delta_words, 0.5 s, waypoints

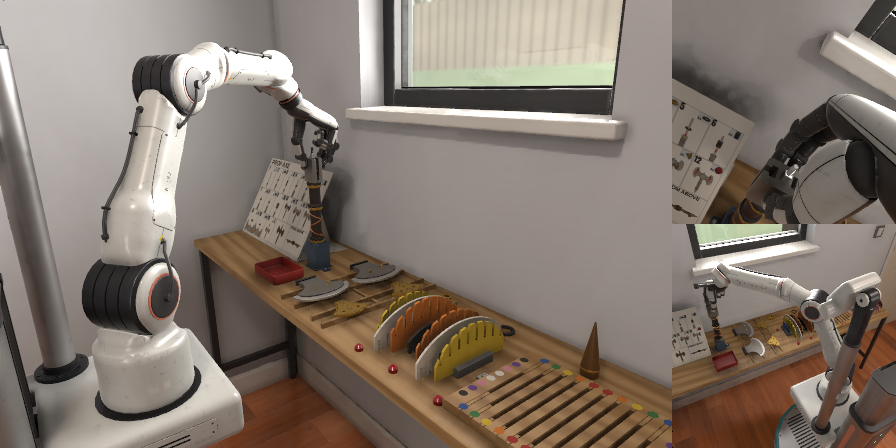R -75 233 1394, -7 99 14, 84 -2 55, 30, tips 22 40 177, 34 91 178, 9 91 178, -15 61 80, -31 59 72. Base. Camera 555, -1 29 96, 100 4 0

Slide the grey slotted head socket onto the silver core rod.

R down 2 tipaway 0 open 15t500492500i500509500m500510500r500498504l500499502 B500500500
